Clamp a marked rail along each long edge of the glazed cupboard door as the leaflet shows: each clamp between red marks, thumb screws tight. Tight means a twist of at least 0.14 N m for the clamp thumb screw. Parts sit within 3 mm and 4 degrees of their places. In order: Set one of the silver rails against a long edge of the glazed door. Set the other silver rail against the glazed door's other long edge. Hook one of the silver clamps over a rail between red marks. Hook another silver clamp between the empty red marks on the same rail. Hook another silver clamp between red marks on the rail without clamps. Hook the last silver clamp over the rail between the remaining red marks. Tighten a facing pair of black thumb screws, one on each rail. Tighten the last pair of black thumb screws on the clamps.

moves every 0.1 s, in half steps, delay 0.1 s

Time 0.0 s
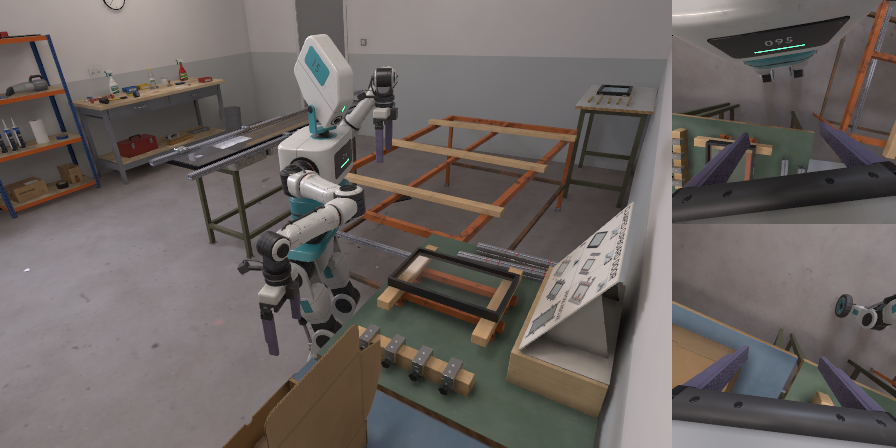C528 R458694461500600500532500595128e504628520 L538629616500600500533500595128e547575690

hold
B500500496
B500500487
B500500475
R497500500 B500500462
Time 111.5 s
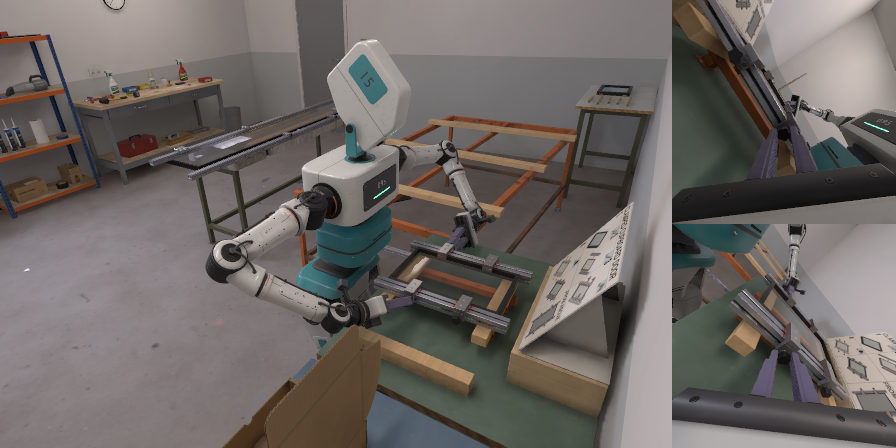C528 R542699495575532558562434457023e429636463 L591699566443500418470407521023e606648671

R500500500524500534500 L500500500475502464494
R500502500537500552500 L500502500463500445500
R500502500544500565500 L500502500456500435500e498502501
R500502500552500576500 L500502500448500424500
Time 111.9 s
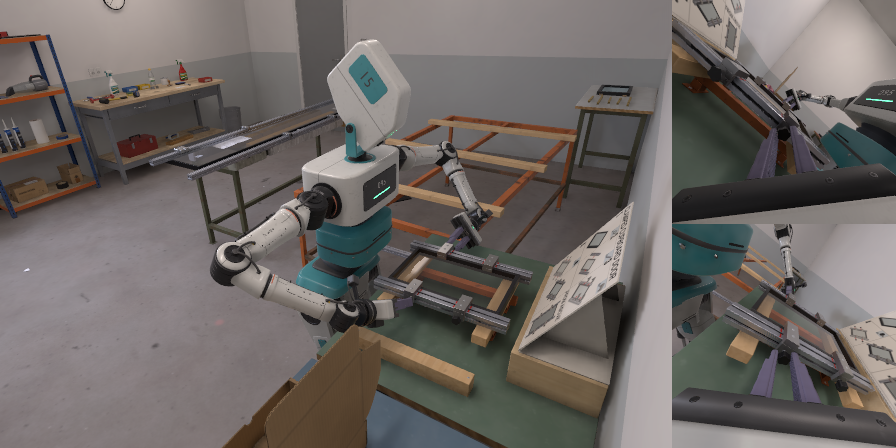C528 R542699495564539566576464447023e431637461 L591699566442500418445426539023e605649671

R500500500560502585500e576512458 L502502499441500414500
R500502500563502592500 L500504500438498409500
R502500499563502592500 L500502500437498408500
R500500500564502594500e598518472 L500502500437500408500
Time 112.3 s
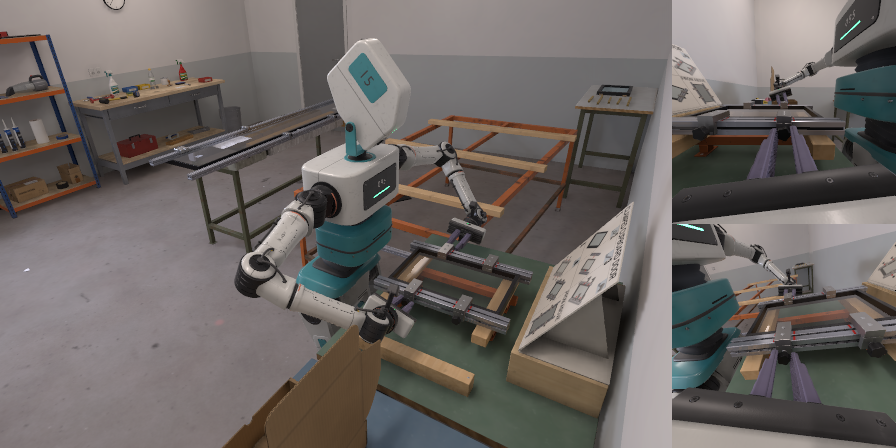C528 R542699496538538584575541448023e447640453 L591699566443499418418495557023e605649671

R500500500556500583510 L502502499444500417510e500504500
R502500499531500547508 L500502500468500452508
R500500500
hold
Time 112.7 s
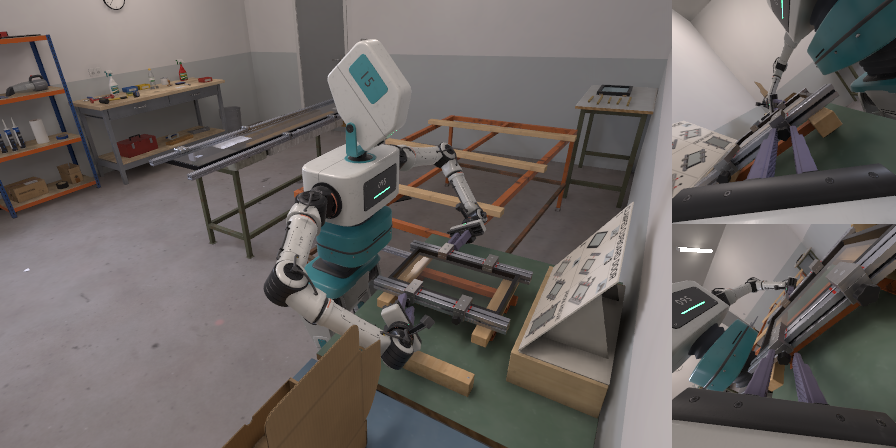C528 R542699495523522595544584469033e465644448 L591699566442499418429551550023e604650671

L500502500
hold
hold
hold
R502502499472500461500 L502498499528500539500
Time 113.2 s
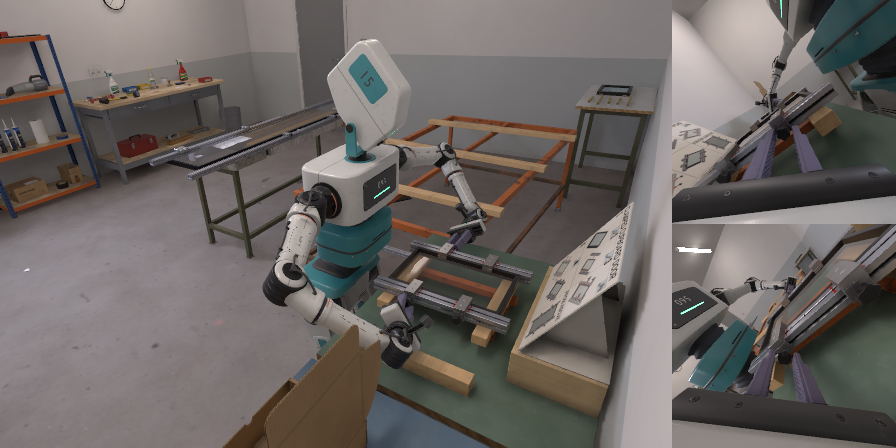C528 R542699496524523594545584468031e464644448 L591700566442500418429550550031e604650671

R504502499446500423500 L502496499554500579500
R502498499435500409500 L499496498563500592500
R502498499437500408500 L499500498565500591500
R502500499438500409500 L500502500565500591500e507490495
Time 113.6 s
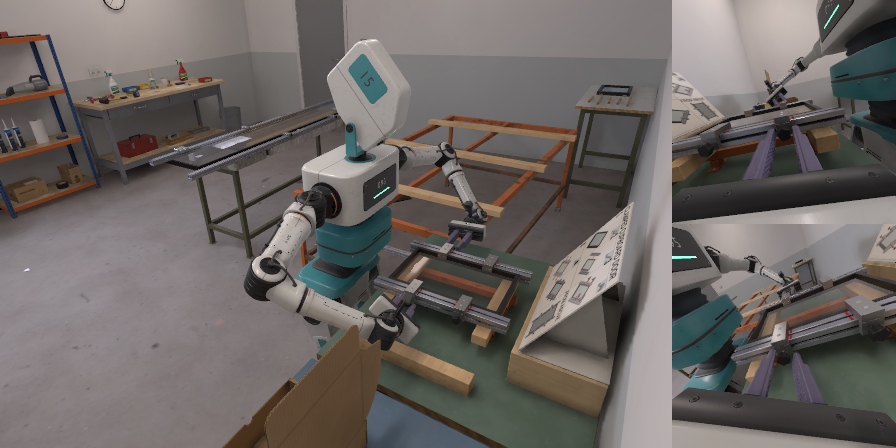C528 R542699495541540582577532445031e445640454 L591699565442500418419486557031e605650671

R502500499439500411500 L500502500561500589500
R502498499446500423500 L500500500553498578500
R500500500454500435500 L500500500547500567500
R500500500458498441487 L500500500542500559487
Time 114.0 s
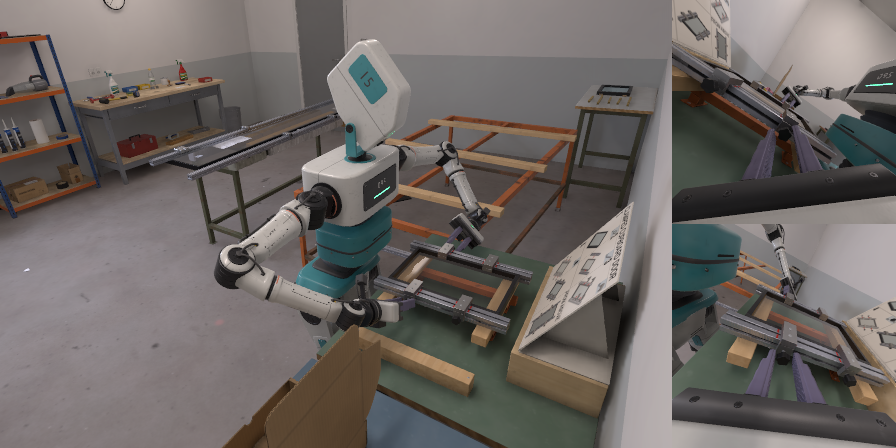C528 R542699495565540565576465446031e433638460 L591699565442500418444427539031e606649670

R499500498472498461500 L500500500528500539500
R499500498488500484500
hold
L500500500500500500500
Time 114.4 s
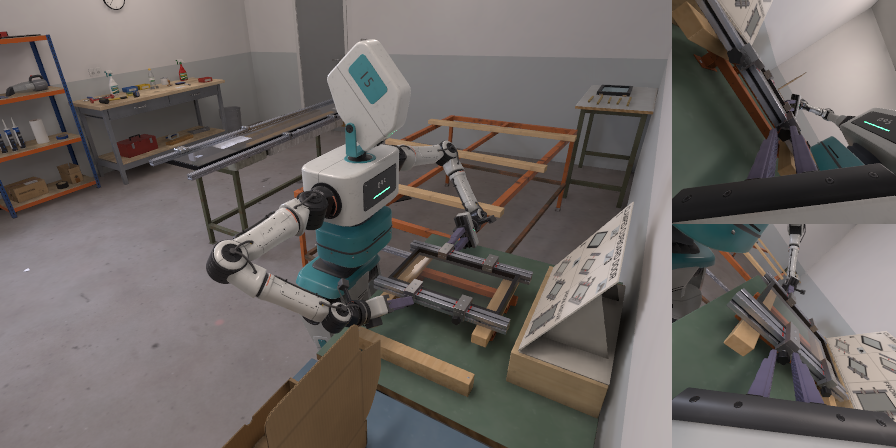C528 R542699495575532558562434456023e429636463 L591699565442500418469407522023e606648670

L500500500500500500495
R500500500501500502494 L500500500499500498500
R501500502514500520500 L500500500486500480500
R501500502531498544500 L502500499469500456500
R500502500541498557500 L503502500461500442500e500500500
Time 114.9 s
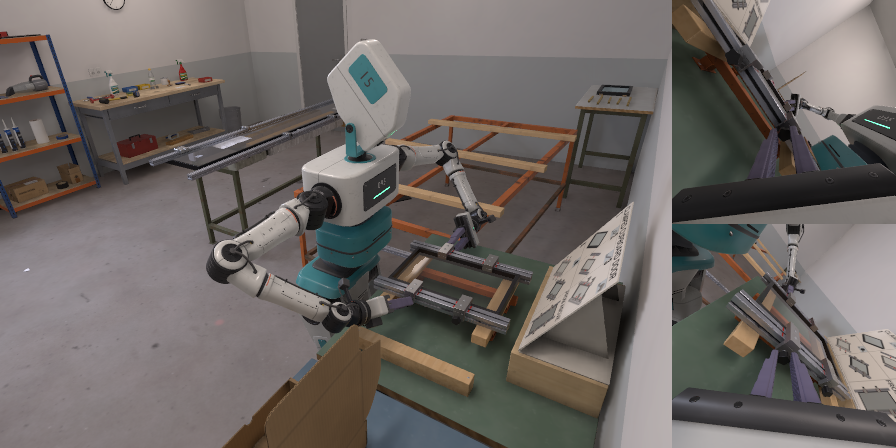C528 R542699495573534559565440454023e429637462 L591699565442500418464410526022e606648670

R500502500549500568500 L500502500454500432500
R500502500557502580500e562514463 L500500500446500421500
R500502500560502588500 L500502500440500412500
R500502500562502591500e593510461 L500500500436500410500
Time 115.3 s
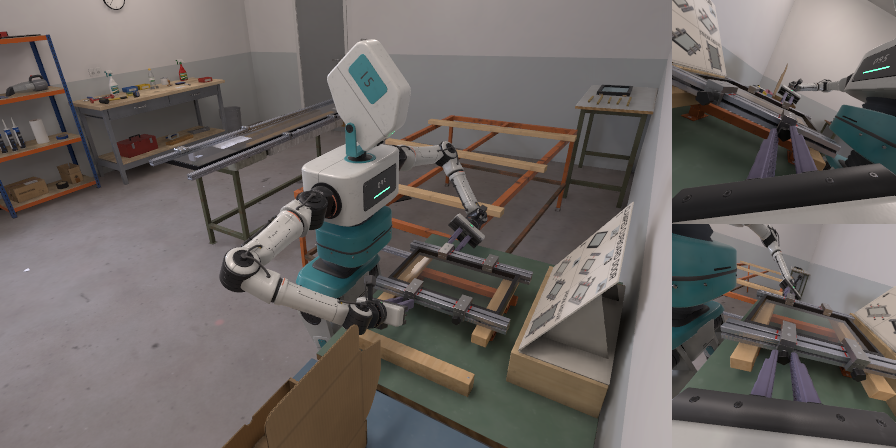C528 R542699495549542577582508443023e444640454 L591699565442500418424462553022e605649671

R500502500564502594500 L500500500436500410500
R500500500564500594510 L500500500437500408510
R500500500546500568508 L500500500453500430508e500498500
R500500500519500531500 L500500500480500468500
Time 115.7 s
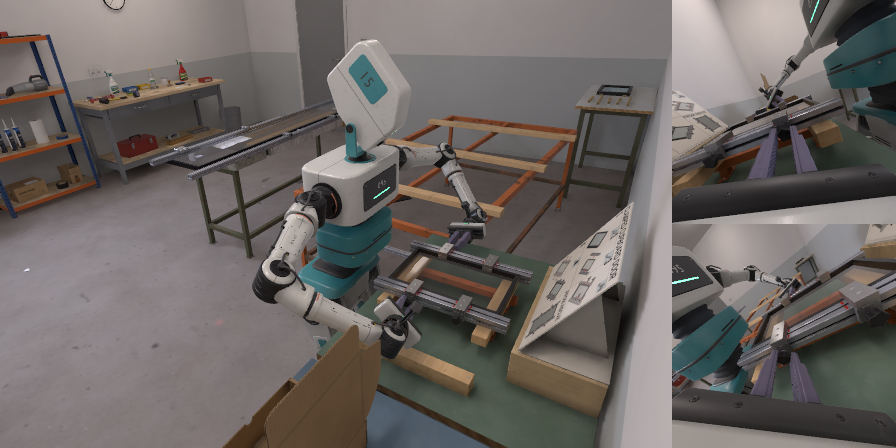C528 R542699495527528592556574462023e461643449 L591699565442500418423533554022e604651672

hold
hold
hold
hold
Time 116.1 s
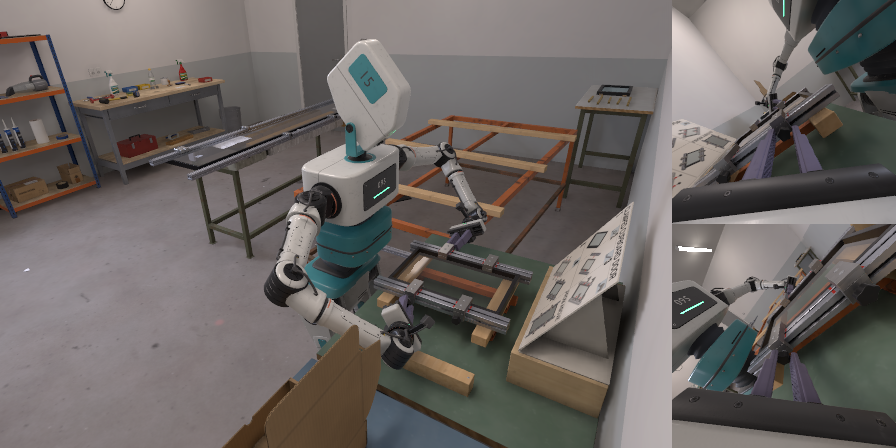C528 R542699495523523594545584469031e465644448 L591699565442501418429549550030e604650672

hold
hold
R498500501483500476500 L500500500516500526500
R498498501457500440500 L498500501542500563500
R498498501441500414500 L498500501557500584500
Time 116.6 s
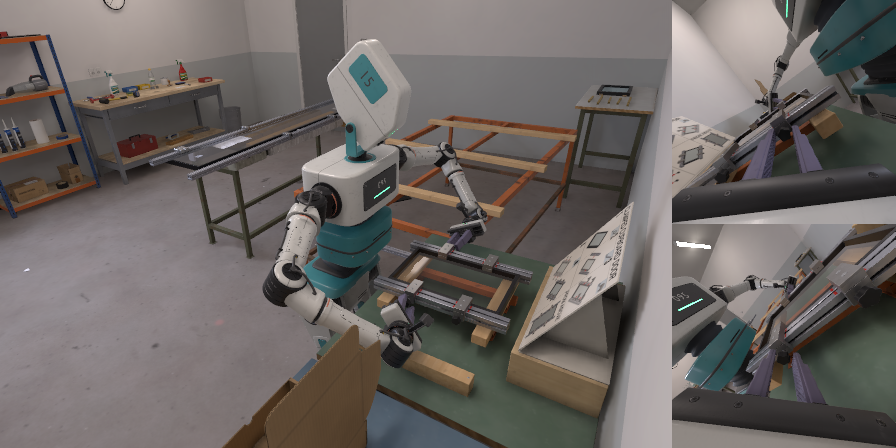C528 R542699495525526593551578464031e462644449 L591699565442500418425541553030e604650671

R498500501437500408500 L498500501564500590500
R500502500438500409500 L500500500565500591500
R502500499439500411500 L500500500564500590500e507490495
R500500500442500418500 L500500500556500583500
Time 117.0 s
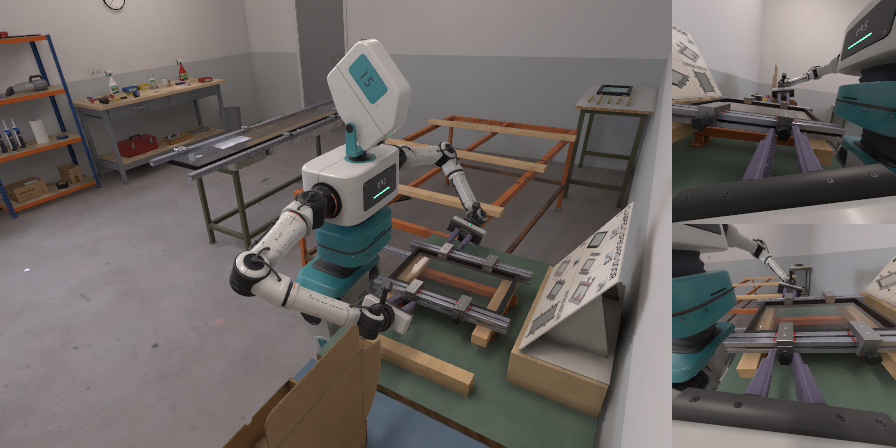C528 R542699496549542576581509443031e441640455 L591699566442500418424463553030e605649671

R500500500450500430500 L502498499547500570500
R502500499458500437500 L500500500544500562500
R500500497465500451487 L500500500534500547487
R499502498483500476500 L500500500517498524500
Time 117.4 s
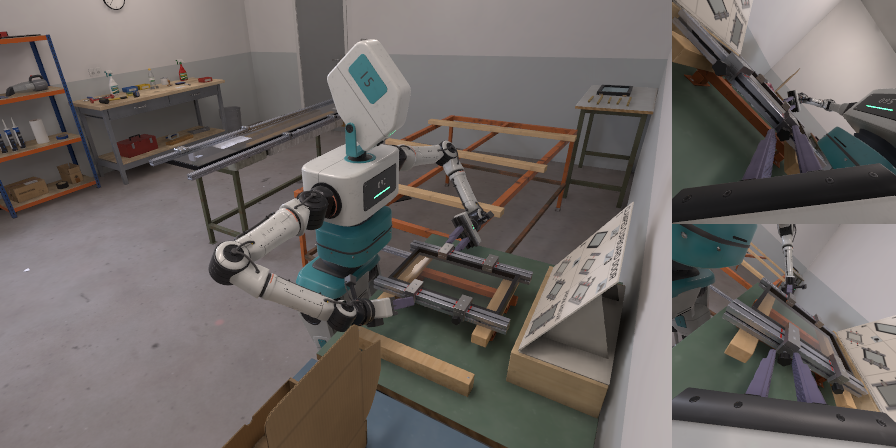C528 R542699496571535561568445452031e430637462 L591699566442500418460413529030e606648670

R500500500495498493500
R500500500 L500500500500500500500
L500500500
hold
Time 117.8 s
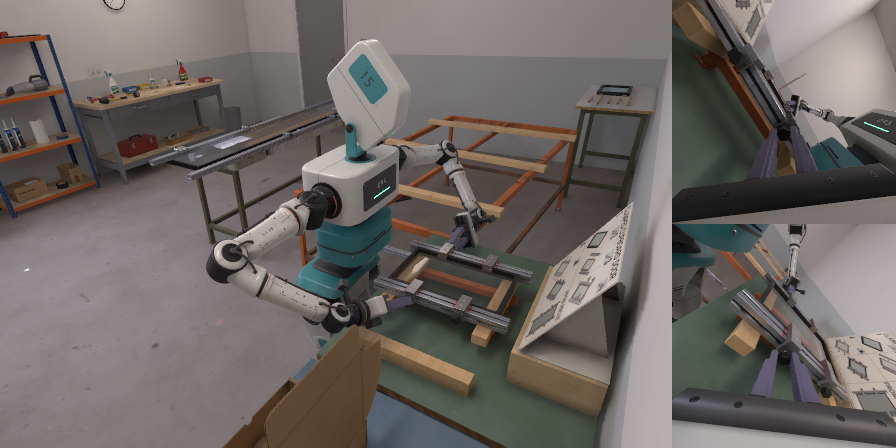C528 R542699495575532558562434457023e429636462 L591699565443500418470407521023e606648670

R500500500508500511494 L500500500492500489494
R500500503524500534500 L500502500477500465500
R500500500537500552500 L500502500465500447500
R500502500544500562500 L500502500458500437500
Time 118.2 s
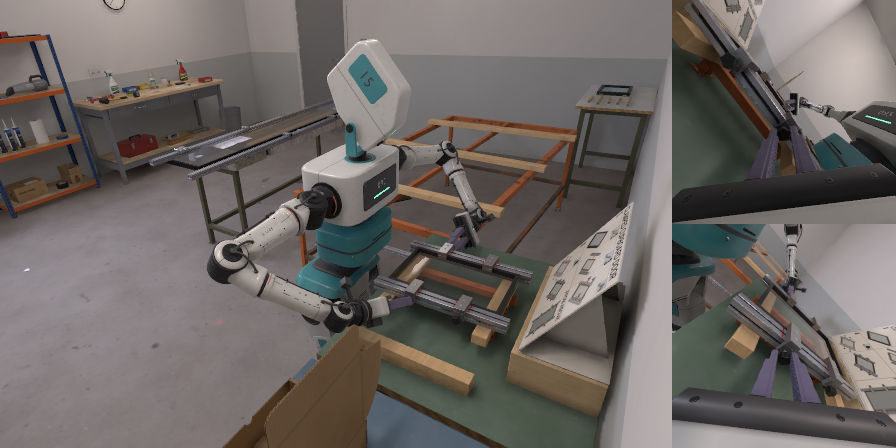C528 R542699496571536561569446452023e430637462 L591699566442500418459413529023e606648670

R500502500552502573500 L501502502451500427500e500500500
R500500500558502582500e571514462 L501502502444500417500
R502500499561502589500 L502502499440500412500
R502500499563502592500e597514463 L500502500438500409500
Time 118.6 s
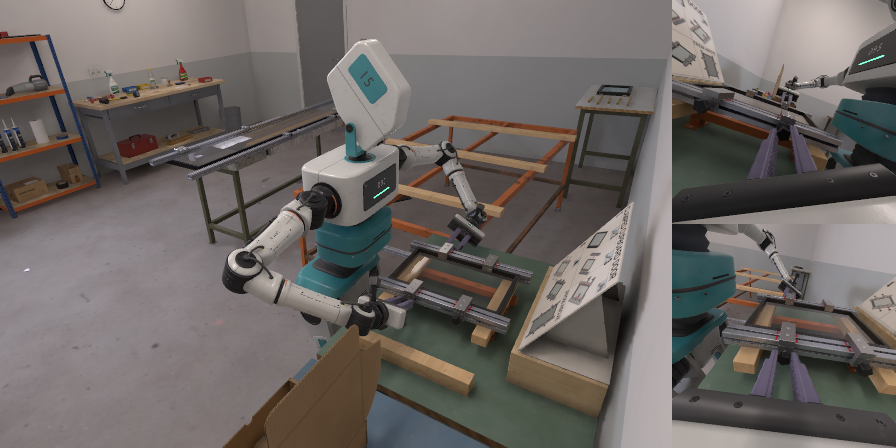C528 R542699496549541577582508443023e441640455 L591699566443500418424462553023e605648671

R500502500563500592500 L500502500437500408500
R500500500556500585510 L500500500443500416510
R500500500533502553508 L500500500467500450508
R500502500510502517500 L500500500488500484500
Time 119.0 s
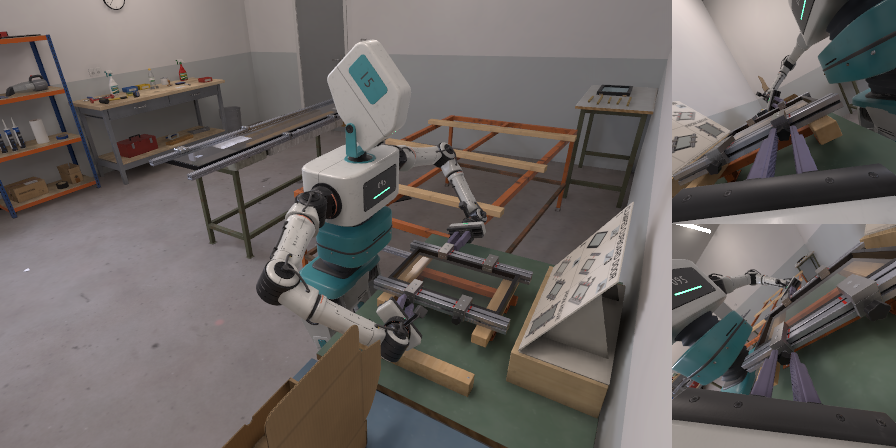C528 R542699496524526594551579465023e462644449 L591699566442500418425540553023e604650672

hold
hold
hold
R500498500493500490500 L500500500506500508500
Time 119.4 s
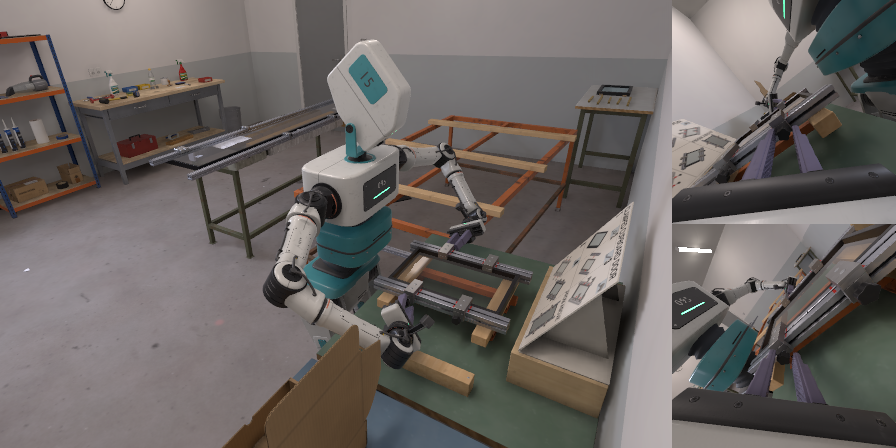C528 R542699496523523594545584469031e464645448 L591699566442500418428548550031e604651672

R500500500470500458500 L500500500530500542500
R500500500446500423500 L500498500553500575500e507488495
R500500500438500409500 L498498501561500589500
R500500500437500408500 L500498500562500591500
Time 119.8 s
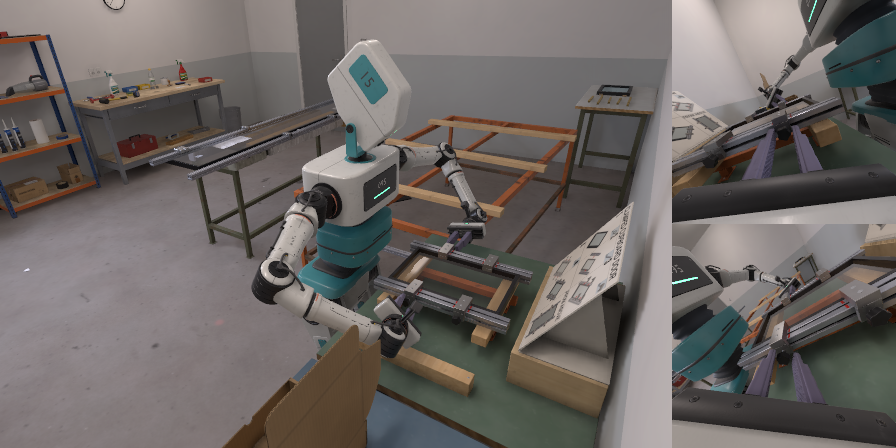C528 R542699496532535588566558453031e454642450 L591699566442500418419514557031e604650671

R500500500439500411500 L500500500563500588500
R500498500441500417500 L500500500560500585500
R502500499448500427500 L500500500553500575500
R502502499454500435500 L500500500544500565500
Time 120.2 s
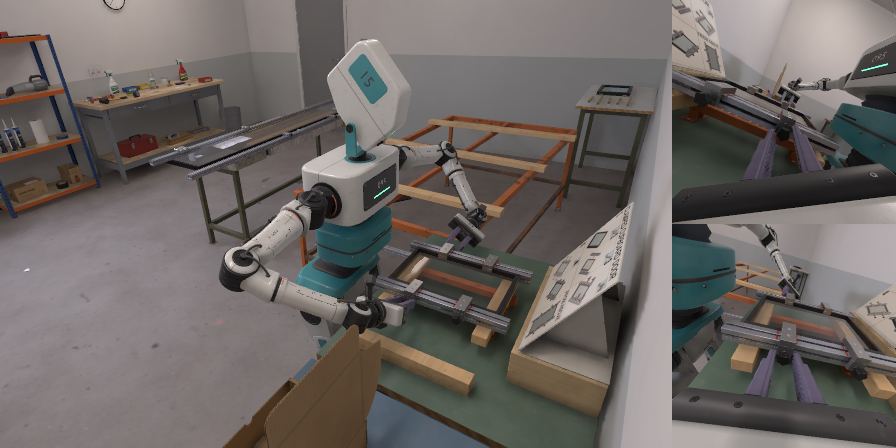C528 R542699496559541569580481443031e435638458 L591699566442500418436438545031e605649671

R500500500460500440487 L500500500539498558487e505492497
R499500498472500461500 L502500499528500539500
R499500498488498484500
R500500500498498497500
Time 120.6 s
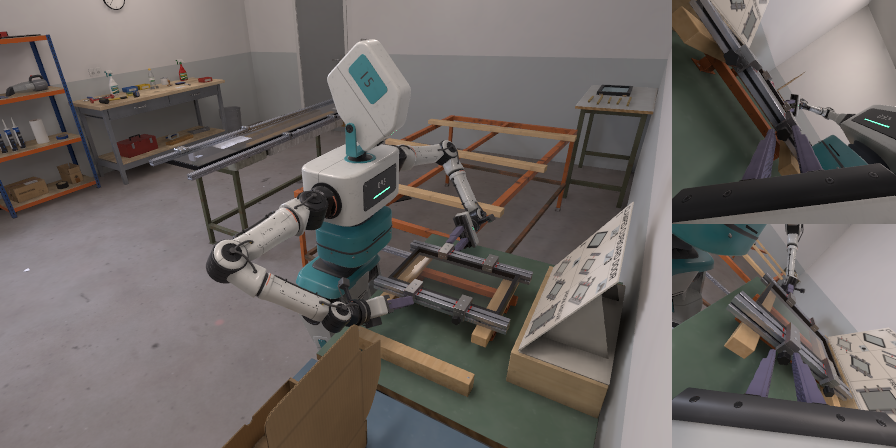C528 R542699496575532558562436455031e429636463 L591699566442500418468408522031e606647670

L500500500500500500500
hold
R501500502501500502494 L500500500499498498500
R501500502514500520500 L500500500486498480494
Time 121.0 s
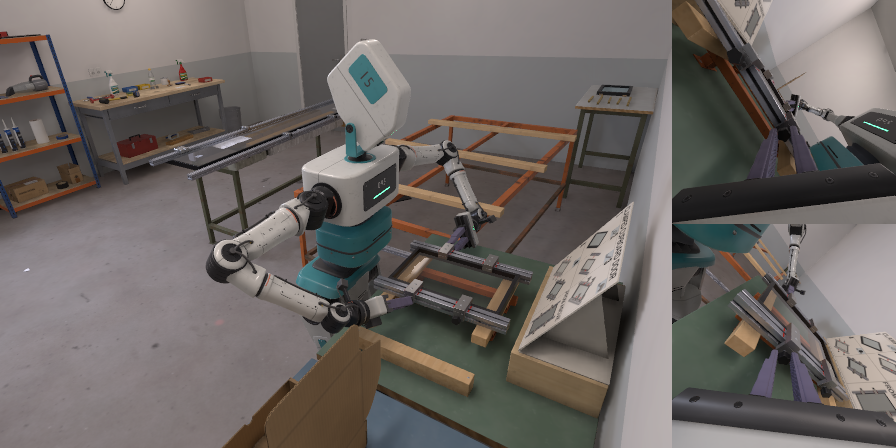C528 R542699496575532558561434456023e429636463 L591699566442500418469407522023e606648670

R500500500531500544500 L500500500470500455500
R500502500541500557500 L498502501461502442500
R500502500546500568500 L498502501454500435500
R500500500553500578500e561516464 L500502500447500425500
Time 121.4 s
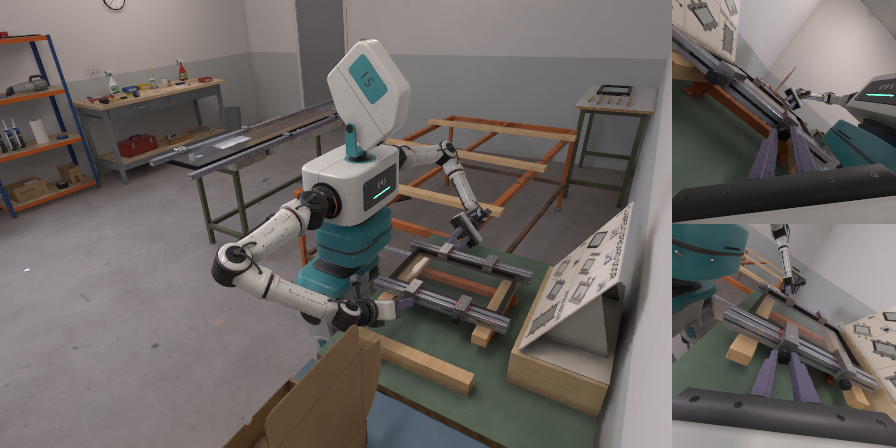C528 R542699496563540567578470445023e432637460 L591699566442500418442430541023e605648671

R500502500559500586500 L500502500443500416500
R500502500564502590500e590512461 L500502500439500411500
R500502500563502592500 L500502500437500408500
R500500500562500594500 L501502502437500408500e498504501
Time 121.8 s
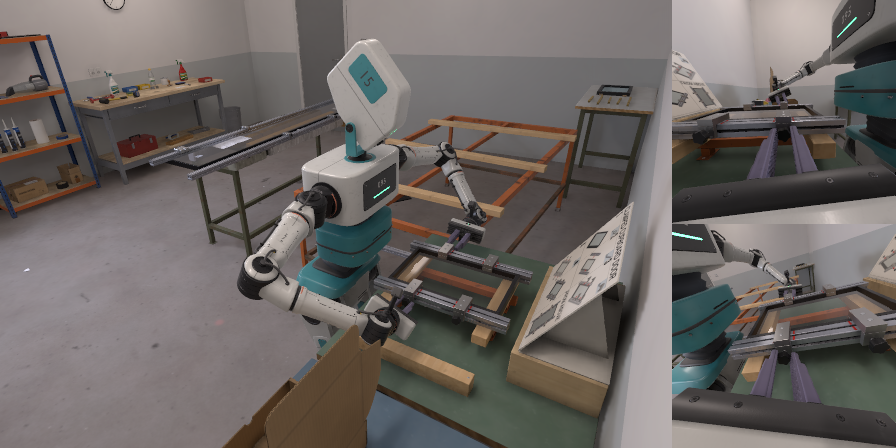C528 R542699496533534588568556453023e454642450 L591699566443500418419511557023e604650672

R501500502549500573510 L501502502452500429510
R501500502523502535508 L500500500477500465508
hold
hold
